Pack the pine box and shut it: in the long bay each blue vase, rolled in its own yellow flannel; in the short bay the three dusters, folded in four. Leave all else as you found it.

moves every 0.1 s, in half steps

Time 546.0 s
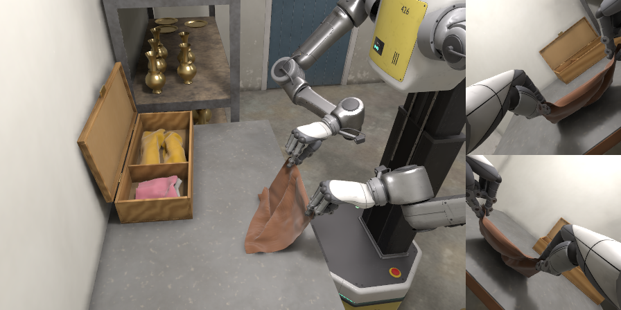C537 R541654442452585479422448466000t517542635i518556636m507548568r489547560e550629542 L547654394448585501585552499000t517456635i518443636m507452568r489453560e651577347

R461446497501500498500t503526490e476474495 L463446499499500498500t503475490
R461446497501500498500t503526490e476472497 L461448497499500498500t503475490
R461448497502502499500t503526489e476470495 L461448497501500498500t503475490
R461450497501502498500t503526489e476470495 L461450497501500498500t503475490
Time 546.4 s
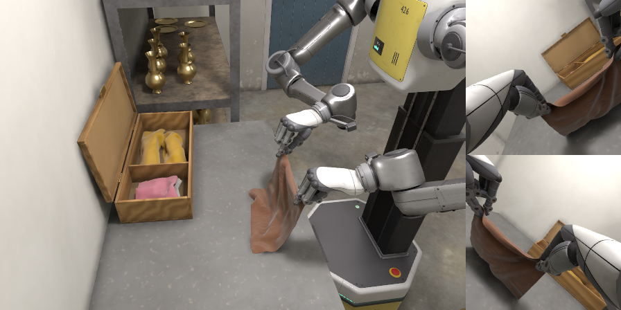C537 R532643441454586481421450466000t517542635i518556636m507548568r489547560e545623542 L538643392450587501587550499000t517456635i518443636m507452568r489453560e646570346

R461450497501500498500t503526489 L461450499t503475490
R461450499t503526489 L459448498498500499500t503475490
R459450498501500498500t503526490 L457448497499500498500t503475490
R457452497t503526490e478466497 L457450497t503475490
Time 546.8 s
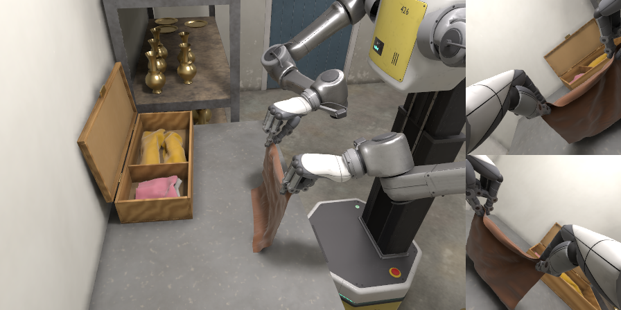C537 R523632440455587481420451466000t517541635i518556636m507548568r489547560e541617542 L529632391452588501587548498000t517456635i518443636m507452568r489453560e641564345

R455452497t503526490e475462499 L455452497t503475490
R453454496500500500500t503526490 L455454497500500500500t503475490
R453458496501500498500t503526490 L453458496t503475490
R453462496t503526490 L451462496499498498500t503475490
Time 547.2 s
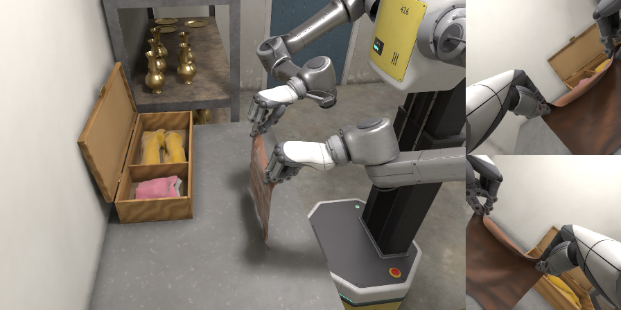C537 R512623439456588482419453465000t517541635i518556636m507548568r489547560e536610542 L518624390452588501588548498000t517456635i518443636m507452568r489453560e635561345

R449468495t503526490 L449466497t503475490
R447472496t503526490e483468501 L447472496t503475490
R449476497500500500500t503526490 L449478497t503475490
R451482498t503526490 L453480496t503475490
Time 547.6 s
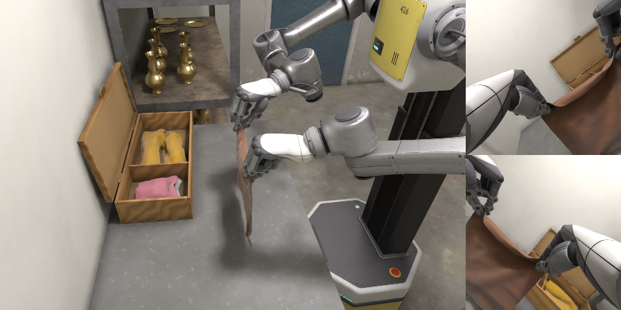C537 R501618437457588482419453465000t517541635i518556636m507548568r489547560e533604542 L507619389453588501588547499000t517456635i518443636m507452568r489453560e628563346

R461488499t503526490 L463486497t503475490
R475490499t503526490 L475490499t503475490
R489494501t503526490 L487494502t503475490
Rt503526490 Lt503475490
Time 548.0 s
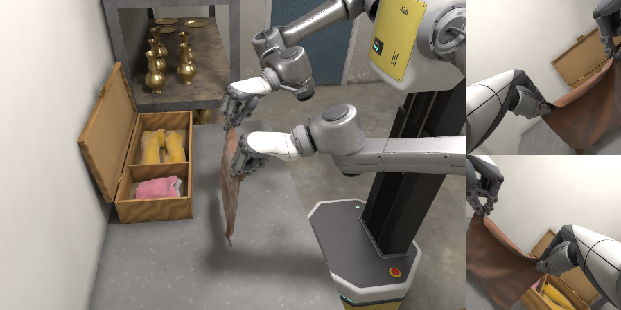C537 R496617436457588482419453465000t517541635i518556636m507548568r489547560e532602542 L502617388453588501588547499000t517456635i518443636m507452568r489453560e623565346

Rt503526490 Lt503475490
Rt503526490 Lt503475490
Rt503526490 Lt503475490
Rt503526490 Lt503475490
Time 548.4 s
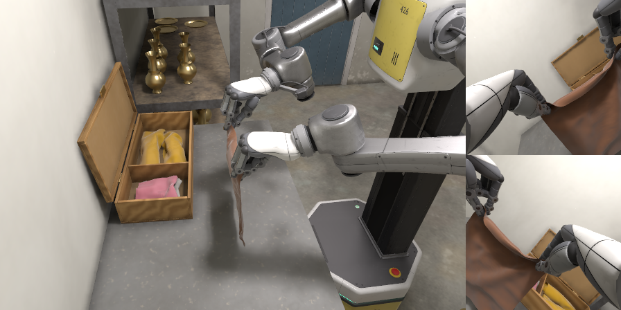C537 R496617436456588482419453465000t517541635i518556636m507548568r489547560e532602542 L502617388453588500588547499000t517456635i518443636m507452568r489453560e623565346

Rt503526490 Lt503475490
Rt503526490 Lt503475490
Rt503526490 Lt503475490
Rt503526490 Lt503475490
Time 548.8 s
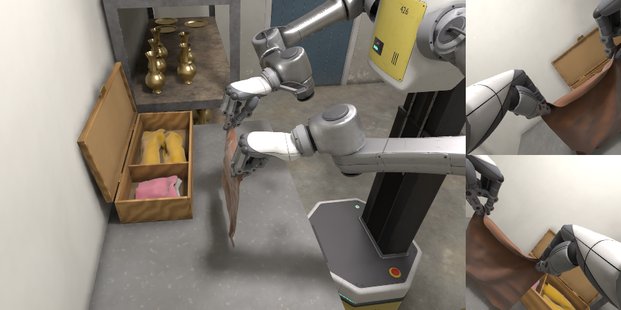C537 R496617436456588482419453465000t517541635i518556636m507548568r489547560e532602542 L502617388453588500588547499000t517456635i518443636m507452568r489453560e623565346

Rt503526490 Lt503475490
Rt503526490 Lt503475490
Rt503526490 Lt503475490
Rt503526490 Lt503475490
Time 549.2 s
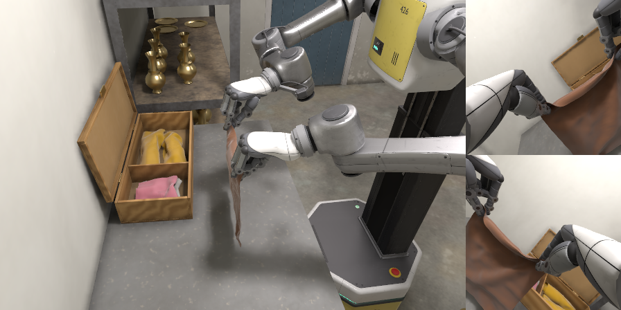C537 R496617436456588482419453465000t517541635i518556636m507548568r489547560e532602542 L502617388453588500588547499000t517456635i518443636m507452568r489453560e623565346

Rt503526490 Lt503475490
Rt503526490 Lt503475490
Rt503526490 Lt503475490
Rt503526490 Lt503475490
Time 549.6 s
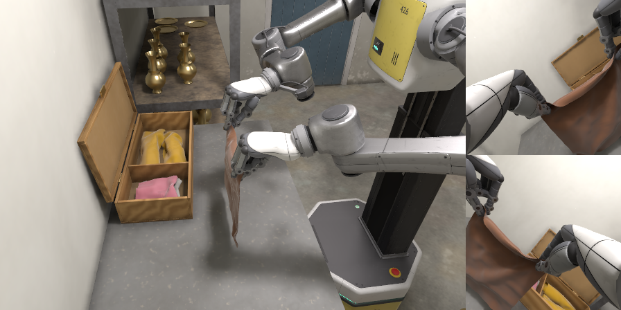C537 R496617436456588482419453465000t517541635i518556636m507548568r489547560e532602542 L502617388453588500588547499000t517456635i518443636m507452568r489453560e623565346

Rt503526490 Lt503475490
Rt503526490 Lt503475490
Rt503526490 Lt503475490
Rt503526490 Lt503475490
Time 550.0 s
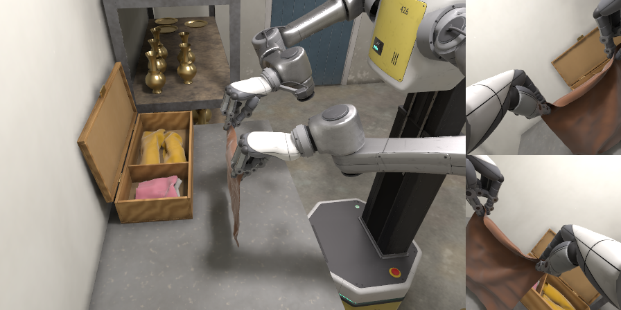C537 R496617436456588482419453465000t517541635i518556636m507548568r489547560e532602542 L502617388453588500588547499000t517456635i518443636m507452568r489453560e623565346

Rt503526490 Lt503475490
Rt503526490 Lt503475490
Rt503526490 Lt503475490
Rt503526490 Lt503475490
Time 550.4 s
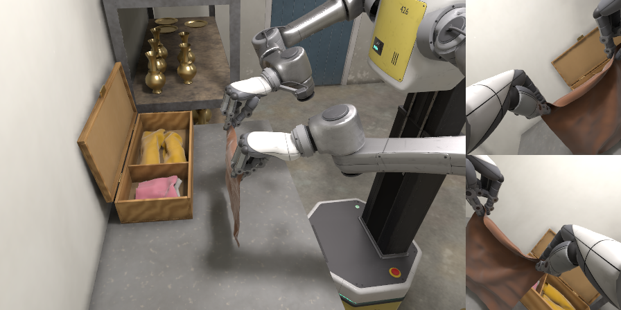C537 R496617436456588482419453465000t517541635i518556636m507548568r489547560e532602542 L502617388453588500588547499000t517456635i518443636m507452568r489453560e623565346

Rt503526490 Lt503475490
Rt503526490 Lt503475490
Rt503526490 Lt503475490
Rt503526490 Lt503475490
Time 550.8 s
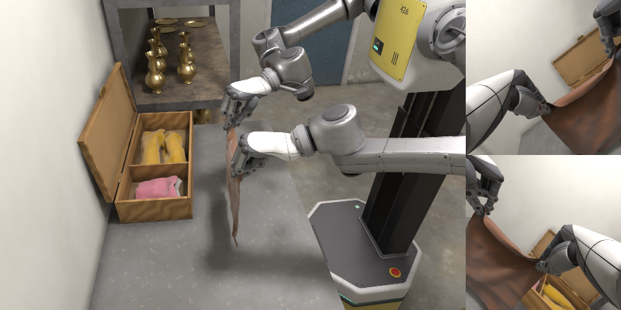C537 R496617436456588482419453465000t517541635i518556636m507548568r489547560e532602542 L502617388453588500588547499000t517456635i518443636m507452568r489453560e623565346

Rt503526490 Lt503475490
Rt503526490 Lt503475490
Rt503526490 Lt503475490
Rt503526490 Lt503475490
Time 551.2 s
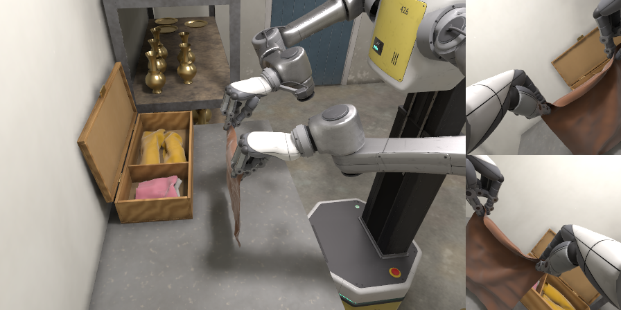C537 R496617436456588482419453465000t517541635i518556636m507548568r489547560e532602542 L502617388453588500588547499000t517456635i518443636m507452568r489453560e623565346

Rt503526490 Lt503475490
Rt503526490 Lt503475490
Rt503526490 Lt503475490
Rt503526490 Lt503475490
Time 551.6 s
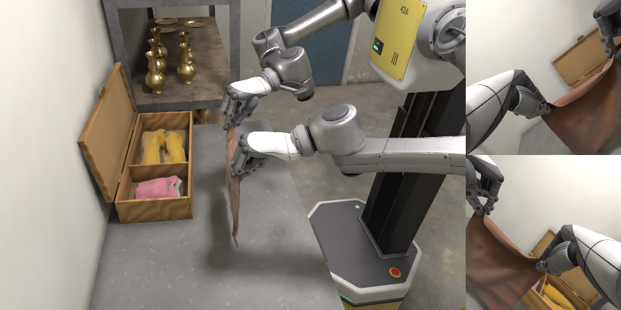C537 R496617436456588482419453465000t517541635i518556636m507548568r489547560e532602542 L502617388453588500588547499000t517456635i518443636m507452568r489453560e623565346

Rt503526490 Lt503475490
Rt503526490 Lt503475490
R501500502t503526490 L504500501t503475490
R501506502t503526490 L504506501t503475490
R503516503t503526490 L504516501t503475490
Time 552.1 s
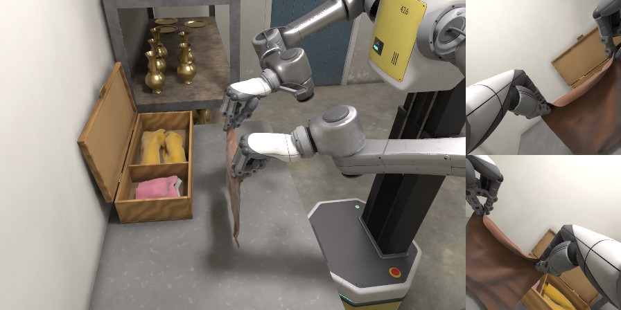C537 R496618436456588482419453465000t517541635i518556636m507548568r489547560e532602542 L502618388453588500588547499000t517456635i518443636m507452568r489453560e623565346

R507526504t503526490 L506526502t503475490
R509532505t503526490e505512504 L508530502t503475490e498520501
R511532503t503526490 L511532503t503475490
R517526505t503526490 L518528503t503475490
